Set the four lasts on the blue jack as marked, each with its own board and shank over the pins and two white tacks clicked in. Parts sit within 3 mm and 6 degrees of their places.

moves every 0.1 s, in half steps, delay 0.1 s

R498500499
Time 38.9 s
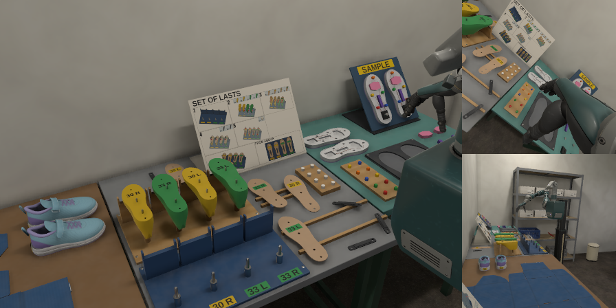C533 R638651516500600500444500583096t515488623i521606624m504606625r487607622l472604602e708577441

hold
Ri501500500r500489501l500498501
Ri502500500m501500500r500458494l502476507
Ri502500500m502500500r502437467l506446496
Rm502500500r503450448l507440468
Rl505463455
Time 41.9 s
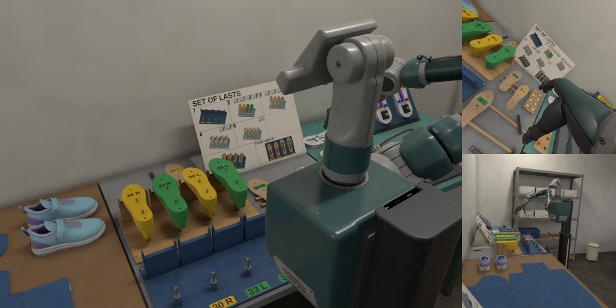C533 R577651502500600500444500583096t515488623i523606624m506606625r490540566l479539560e646577427

hold
R498520499t500501500i500497501m500499500
R496544499500498500500t500506501i500490501m500493500
R488572501500494500500t500512501i500486501m500488500
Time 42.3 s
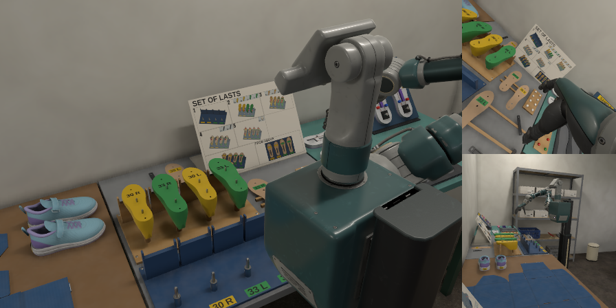C533 R576653502500600500444500583096t515488623i523605624m506606625r490540566l479539560e646576428

R478588504500490500500t500515501i501488500m500488500
R463594508500482500500t500510500i501496500m500490500
R449590511502474500500t500504500i500498500m500495500
R438574514502468500500t500503500i500498500
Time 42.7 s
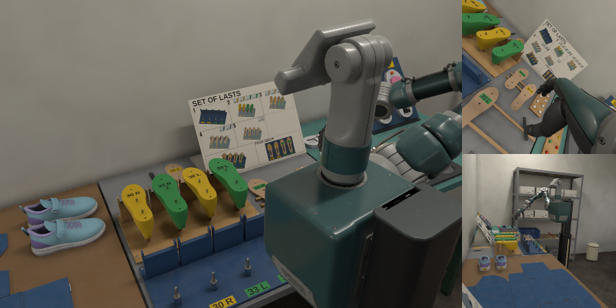C533 R572671503500600499437501578073t515503624i524590626m506592625r490540566l479539560e645581442

R431556514500466500500t500501500i500499500m500499500
R429540512500464500500
R429530512500464500500t500499500
R435520513500466500500
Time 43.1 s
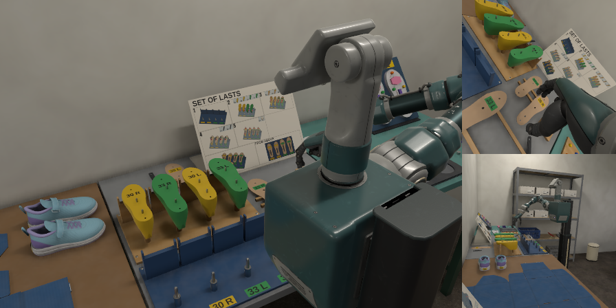C533 R558684506500600499420501560070t515505624i524589626m506590625r490540566l479539560e646602461

R441514511500470500500e486684533
R439508512500468502500e462680528
R429504512500464502500e437644537
R427504513500464500500e424608540
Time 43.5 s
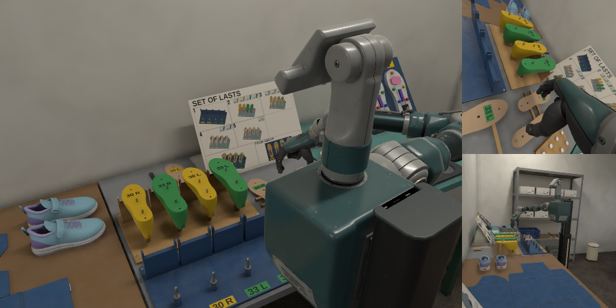C533 R544688510500600499408500538070t515504624i524589626m506590625r490540566l479539560e642640469

R427500515502464500500
R431498514500464500500
R431496514500464500500
R431496514500464502500
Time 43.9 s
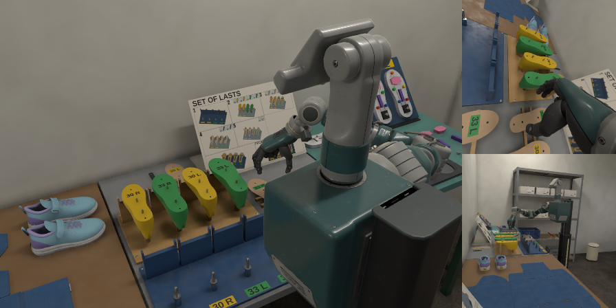C533 R529688514500600499401501511070t515504624i524589626m506590625r490540566l479539560e624659479

R431494514500464502500
R431494514500464500500
R429494514502464500500
R431496514502464501500
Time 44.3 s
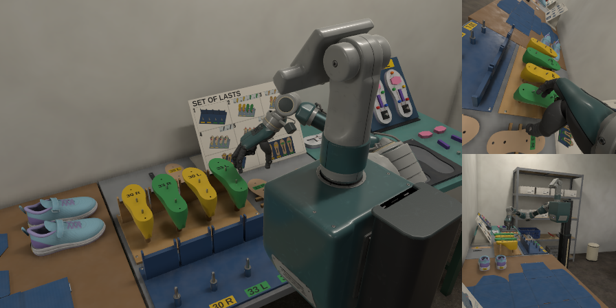C533 R514687517500600499401500483070t515504624i524589626m506590625r490540566l479539560e604664487

R431500514500466502500
R445508510500472500500
R462518506502480500500
R482518503502490500500
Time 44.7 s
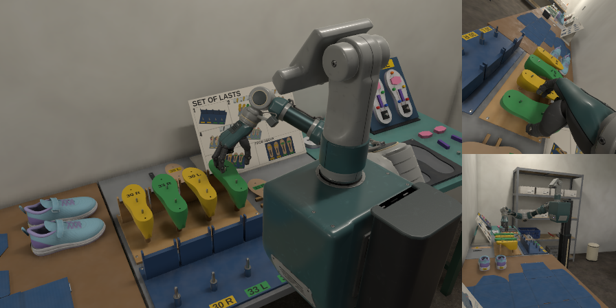C533 R499688521500600499409500459070t515504624i524589626m506590625r490540566l479539560e585663492

hold
R500500498
R499498496
hold
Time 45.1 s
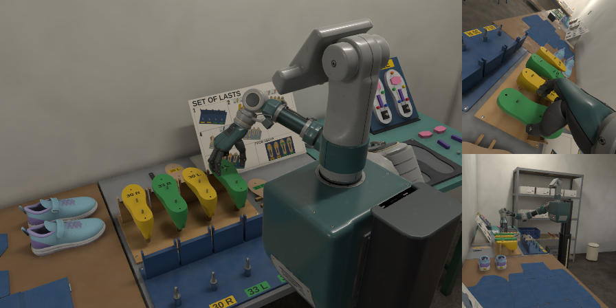C533 R497690522501600499411500455070t515504624i524589626m506590625r490540566l479539560e582663492

hold
hold
R499498496
hold
R499498496
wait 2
R500514500
R501530504502500501500
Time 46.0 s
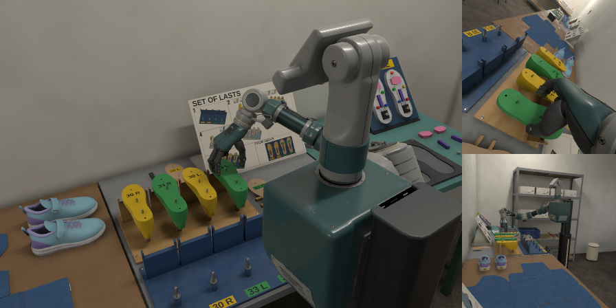C533 R497690521501600500411500455070t515504624i524589626m506590625r490540566l479539560e582663492

R500542502
R500546500
R500538498
R500524498
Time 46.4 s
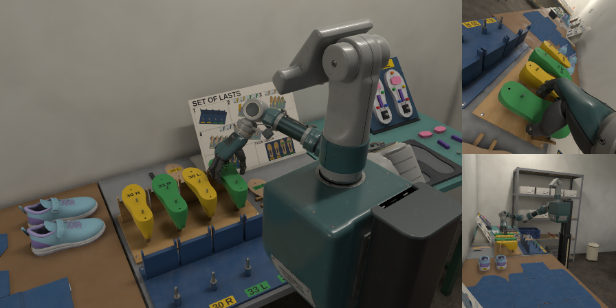C533 R497700522500600500411500455070t515504624i524589626m506590625r490540566l479539560e582666490

R501512496
hold
R500498498
Rt500503500i500498500m500497500
Rt500505500i500496500m500495500
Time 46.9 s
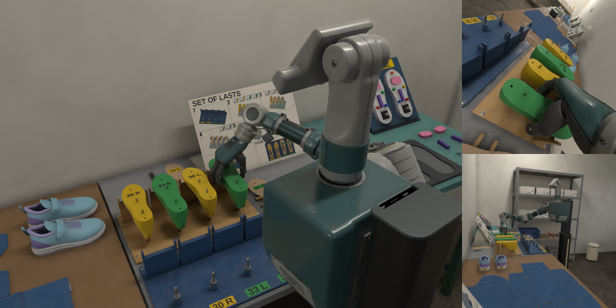C533 R497702522500600500411500455070t515504624i524589626m506589625r490540566l479539560e582668490

Rt500505500i500496500m500495500
Rt500505500i500496500m500495500
Rt500504500i500496500m500495500
Rt500499500i500496500m501500500
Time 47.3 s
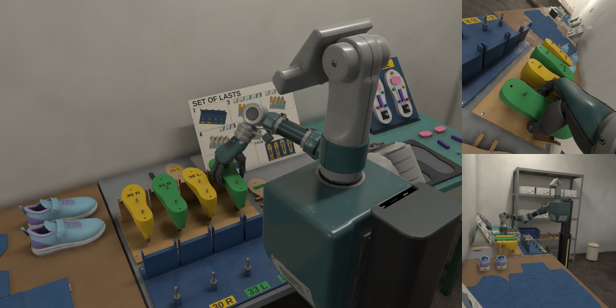C533 R497702522500600500411500455060t515509624i524584626m506584625r490540566l479539560e582668490

Ri500495500
Ri500495500
Ri500499500
Rt501515499i499494499m499493499r500500498l500500499
Rt502531495i499486498m499485497r500500497l501500497
Rt503541490i498480496m499480495r500500497
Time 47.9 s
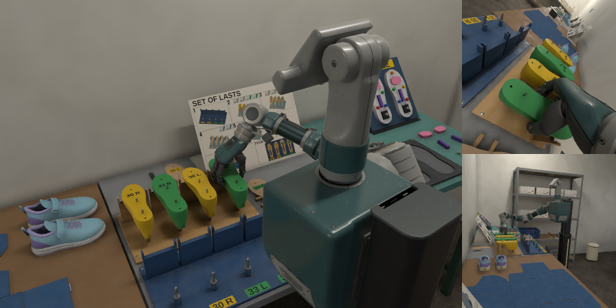C533 R497702522500600500411500455058t515509624i524580626m507583625r490540566l478539559e582668490

Ri498480496r500500497l501501497
Rt503541489i498477495m499478494r500500497
Rr500500497l500500498
Rr500500497l500500498
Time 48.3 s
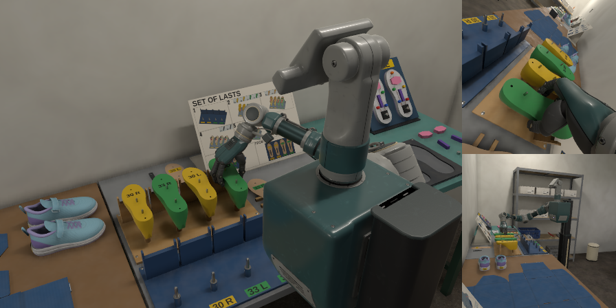C533 R497702522500600500411500455054t515512624i524579625m506582625r490540562l479540556e582668490

hold
R500494498t502541489r500501497l500501498
R500476498
R499454496
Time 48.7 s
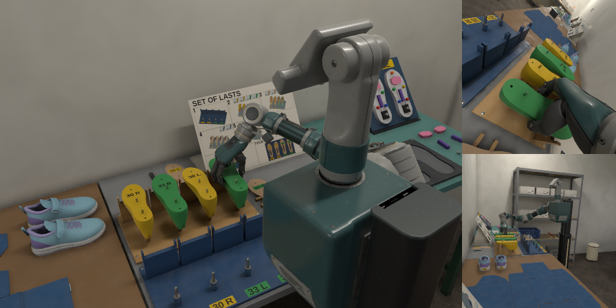C533 R497702522500600500411500455054t515511625i524579625m506582625r490540558l479541553e582667490

R499430488m500479494r499501499l500501498
R500416475
R503418448
R506434420r500501499
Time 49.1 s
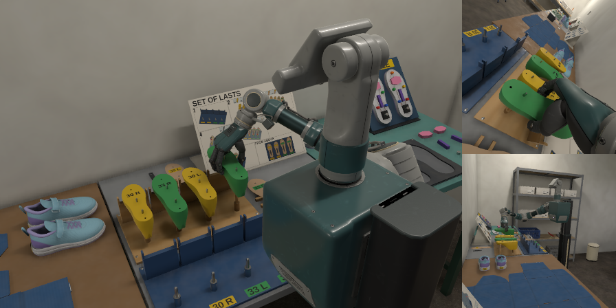C533 R497687519500600501411500455054t514511624i524579625m507582625r490541557l478542551e583664492

R509454400500500498500
R510468394e530504494
R507478391
R506488389498500499500
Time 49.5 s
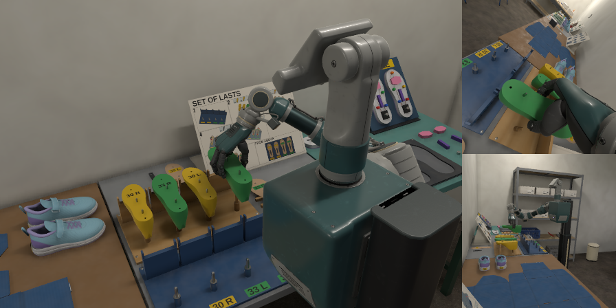C533 R499678498501600501411501455054t514511624i524579625m507582625r490542556l478542551e589664491

R506496389
R509502390
R509512390498500499500
R508524395
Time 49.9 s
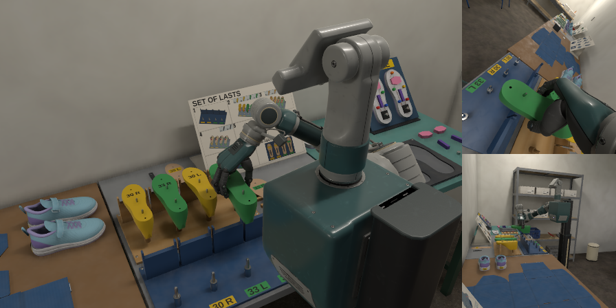C533 R501678474501600500411501455054t514511624i524579625m507582625r490542556l478542551e592667489

R507538405t504541488r500501500
R506548420
R504548450
R500538477
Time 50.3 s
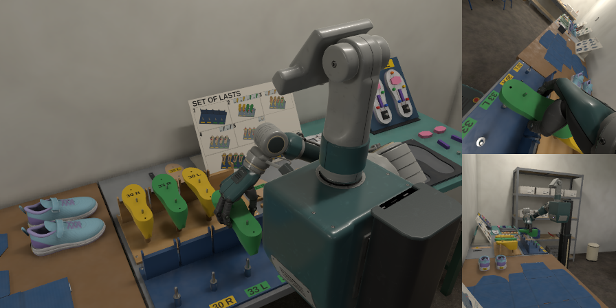C533 R503688456501600500411501455054t515511624i524579625m507582625r490543556l478542551e594674484

R500520492
R499504496
hold
hold
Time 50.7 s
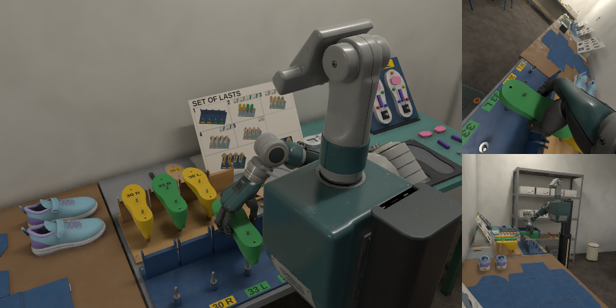C533 R503692454501600499411501455054t515511624i524579625m507582625r490543556l478542551e595676482

R500498498500500498500
R500504498t505541489
R499508496500502498500
R499508496
R499508496
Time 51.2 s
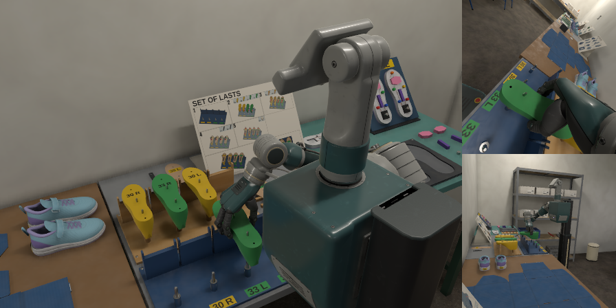C533 R503693454503600499410502456054t516511624i524579625m507582625r490543556l478542551e595677481

R500508498
R500508498
R500508498
R499508496
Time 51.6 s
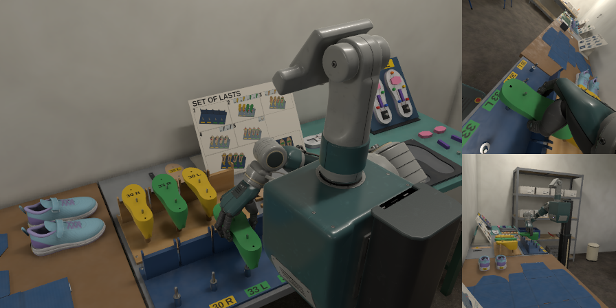C533 R503696454503600499410502456054t516511624i524579625m507582625r490543556l478542551e596677481

R499508496
R499508496
R500508498
R500508498
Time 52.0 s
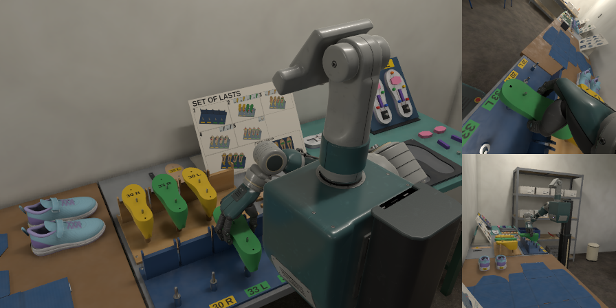C533 R502698454503600499410502456054t516511624i524579625m507582625r490543556l478542551e597678480

R501508498
R501508498
R500508498
R499506496
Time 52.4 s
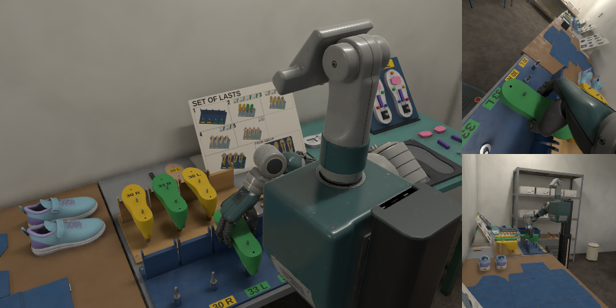C533 R503701454503600499410502456054t516511624i524579625m507582625r490543556l478542551e598679479

R499502496
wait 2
R499500496t501530494i498485498m499485497
Rt500509500i499496500m500496500
Rt500499500i500501500m500501500
R500500498t500499500i500501500m500501500
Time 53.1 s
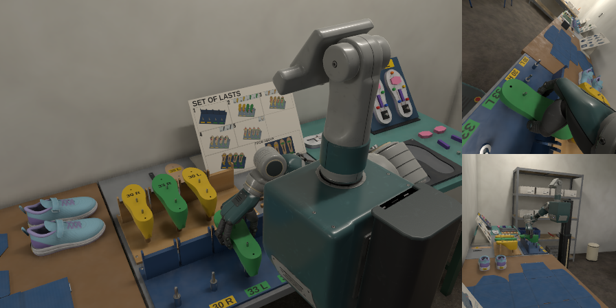C533 R503702454503600499410502456055t516510624i524579625m507582625r490543556l478542551e598679478

Rt501499500i500502500m500502500
Rt500499500i500502500m500502500
Rt500494499i500506500m500506500r500499502l500499501
Rt500497500l500498504
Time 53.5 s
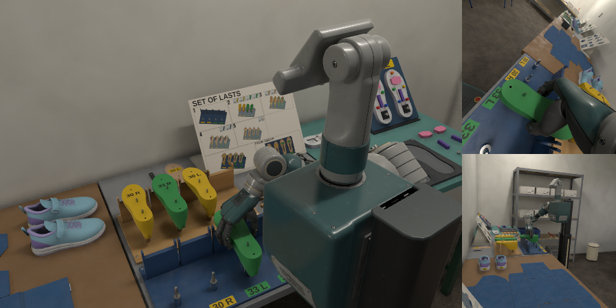C533 R503702454503600499410502456061t516507624i524581625m507584625r490543556l478542551e598679478

R500496498t499499500m500502500r500498506l500499503
R500478498t499503500i500501500m500498500r500499504l501499505
R498458500i500499500m499499500r500499507l501499506
R491450513i500501500m499499500r500500502l500500502
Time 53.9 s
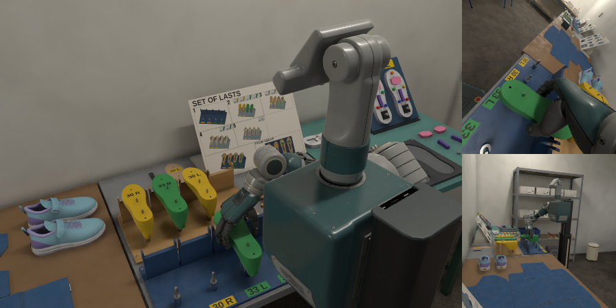C533 R503700454503600499410502456067t515505624i524586625m507588625r490541561l478540555e598679479

R483450529r500500502l500500502
R469460556i500501500r500500502
R460472576500500502500r500500502
R455482590
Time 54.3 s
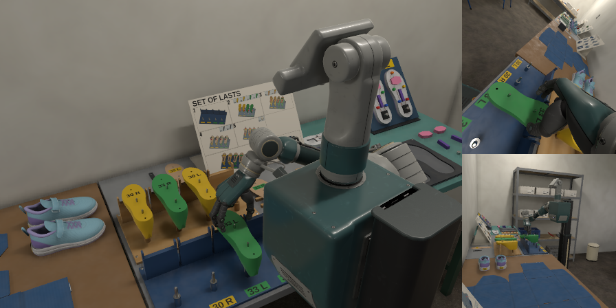C533 R499690462503600499410502456065t515507624i524587626m506587625r490540565l478539559e592674484

R453490591
R453496591502500501500
R453498591
R453500591502500501500
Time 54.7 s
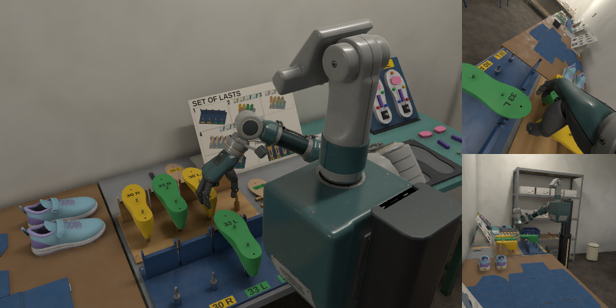C533 R489688482502600499410501456065t515507624i524587626m506587625r490541566l478539559e583670488

R455502590
R458504587503500503500
R460506578
R469506557
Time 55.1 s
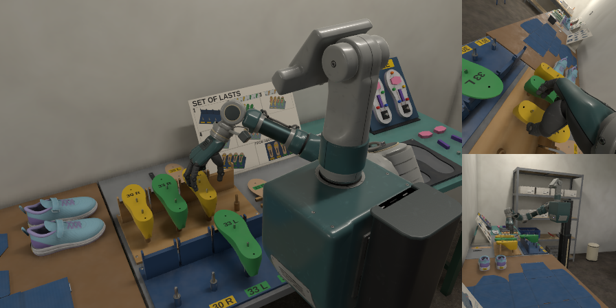C533 R479688502501600499410500456065t515507624i524587626m506587625r490541566l478539559e572666491

R480504534
R491500515
R499498502
hold
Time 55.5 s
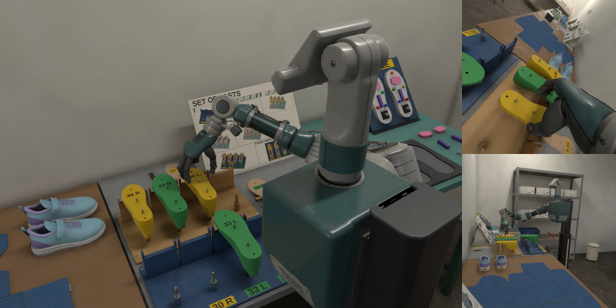C533 R474689512500600500410500456065t515507624i524587626m506587625r490541566l478539559e565662492

hold
R500516498502498500500
R501534498
R501546496
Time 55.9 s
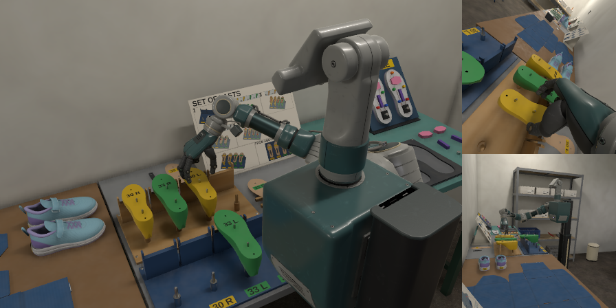C533 R474691512500600501411501455065t515507624i524587626m506587625r490541566l478539559e565663491

R499548496
R499542496
R500526498
R501512496
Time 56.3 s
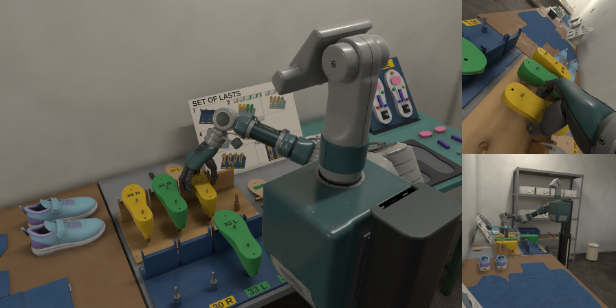C533 R474701512500600501411501455065t515507624i524587626m506587625r490541566l478539559e566667489

hold
hold
Rt500504500i500498500m500497500
Rt500506500i500495500m500495500
Rt500506500m500495500
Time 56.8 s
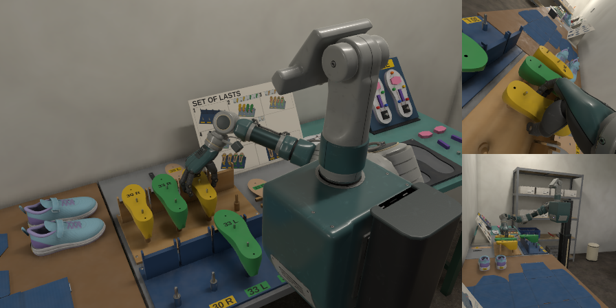C533 R474702512500600501411501455064t515507624i524587626m506586625r490541566l478539559e566668489

Rt500505500i500495500m500495500
Rt500500501i500495500m500495500
Rt500499500i500495500m501500500
Ri500495500
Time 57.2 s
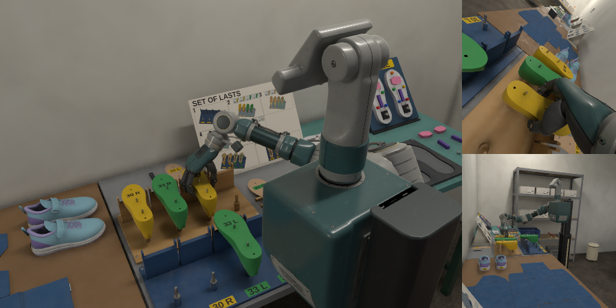C533 R474702512500600501411501455054t515512624i524580626m506581626r490541566l478539559e566668489

R500500498i500495500
Rt500508500m500495499
Rt501524497i499490498m499488497r500500497l501500498
Rt503538491i498483496m499482495
Rt503540489i498480496m499481495r500500497l501500497
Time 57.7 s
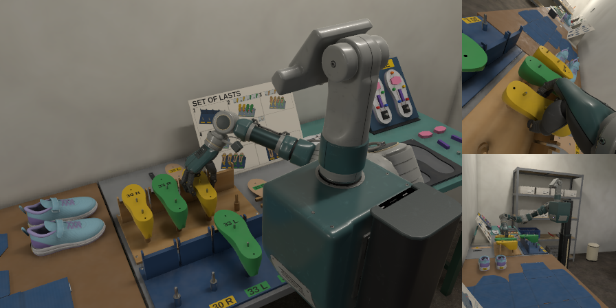C533 R474702512500600501411501455050t515513624i524577625m506579625r490541564l479539558e566668489

Rt503541488i498478495m499479494r500500497
Rr500500497l500500498
Rr500500497l500500498
Rr500500497l500501498
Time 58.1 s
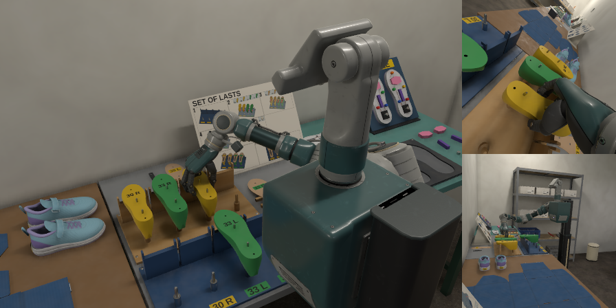C533 R474702512501600501411501455049t515514624i524576625m506579625r490540561l479539555e566668489

hold
R500496498r500501497l500501498
R500480498
R499458496
R498432492r499501499l500501499
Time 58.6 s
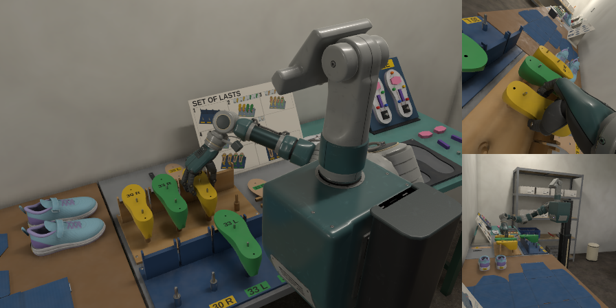C533 R474701512501600501411501455049t515514625i524576625m506579625r490541557l479541552e566667489

R497414486
R493414465
R487426441m500480494r500501499
R484444422
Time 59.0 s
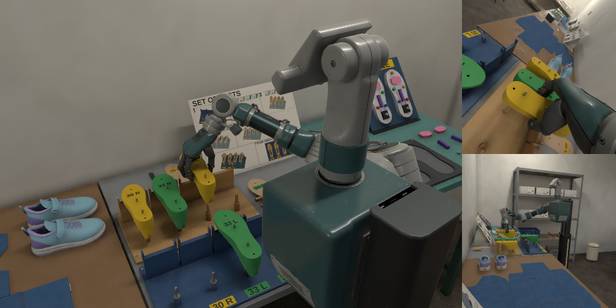C533 R474685508500600501411501455049t515514625i524576625m506579625r490542556l478542551e565662492

R481460410
R479476404
R479484402500500498500
R478492400
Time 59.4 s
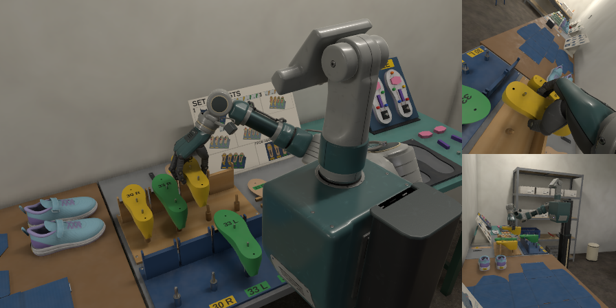C533 R470676490500600501411501455049t515514625i525576625m507579625r490543556l478542551e562663491

R476498401
R478504400
R479508402
R479514402
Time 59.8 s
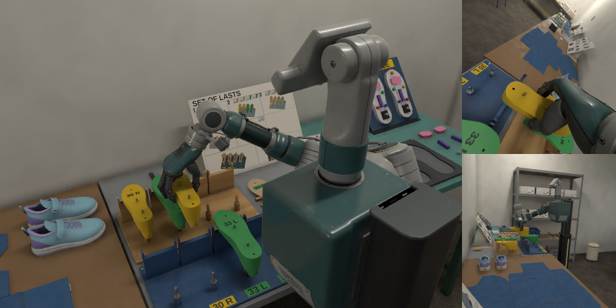C533 R465676469501600501411501455049t515514625i525576625m507579625r490543556l478542551e557666488

R479518402
R479522404500502498500
R480528408
R482536416498500500500
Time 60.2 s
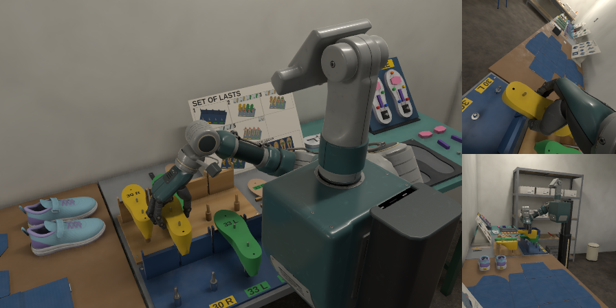C533 R461681448502600501410502456049t515514625i525576625m507579625r490543556l478542551e549670483

R486542429
R492538453
R496530476
R498516492
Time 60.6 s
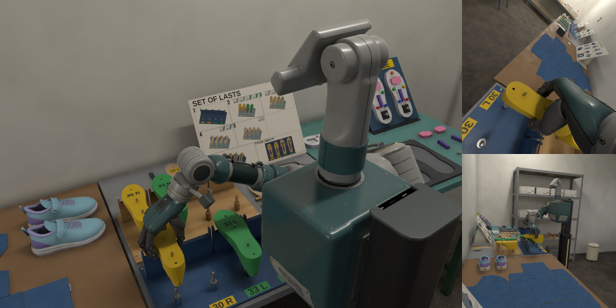C533 R457689434502600500410501456049t515514625i525576625m507579625r490543556l478542551e545676476

hold
hold
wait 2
R501498496
R503502495501500498500
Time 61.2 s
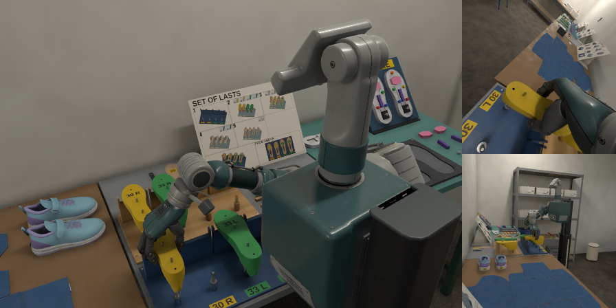C533 R457692433501600500410501456049t515514625i525576625m507579625r490543556l478542551e545677476

R503506495501500496500
R503506495
R503508495500502498500t505541487r500501500
R501508496
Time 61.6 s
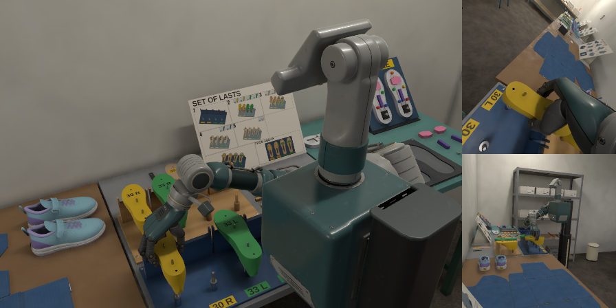C533 R458693432503600500410503456049t515514625i525576625m507579625r490543556l478542551e545677475

R500508498500500500500
R500508498
R501510498
R500510498
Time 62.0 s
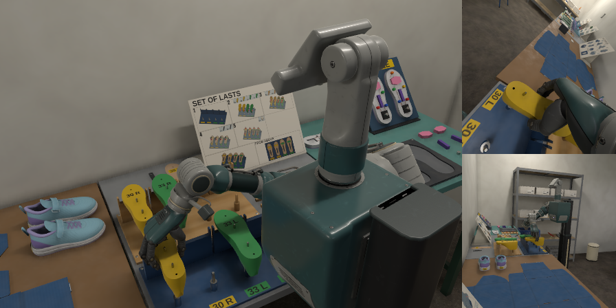C533 R458695432504600500410503456049t516514625i525576625m507579625r490543556l478542551e546679475

R500510498
R501508498
R501508498
R501508498
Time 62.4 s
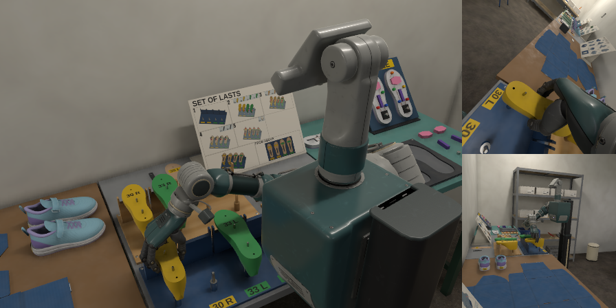C533 R458698432504600500410503456049t516514625i525576626m507579625r490543556l478542551e547680474

R499510496
R499510496
R501508498
R501506498
